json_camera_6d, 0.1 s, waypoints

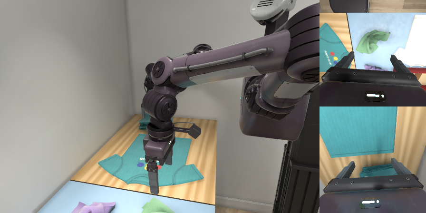R -37 64 1243, 3 94 34, -96 -6 26, 110. L 7 187 583, 3 92 38, -33 37 -87, 110. Base. Camera 610, -3 -94 -34
{"right": {"position": [-0.037, 0.064, 1.243], "rotation": [-0.261, 0.333, -0.906, -0.965, -0.057, 0.257], "gripper": 0.110}, "left": {"position": [0.007, 0.187, 0.583], "rotation": [0.942, 0.099, -0.320, -0.333, 0.372, -0.866], "gripper": 0.110}, "base": [0.000, 0.000, 0.000]}

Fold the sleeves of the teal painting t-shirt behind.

{"right": {"position": [-0.037, 0.065, 1.242], "rotation": [-0.261, 0.336, -0.905, -0.965, -0.056, 0.258], "gripper": 0.110}, "left": {"position": [-0.006, 0.205, 0.594], "rotation": [0.944, 0.144, -0.298, -0.329, 0.505, -0.798], "gripper": 0.110}, "base": [0.000, 0.000, 0.000]}
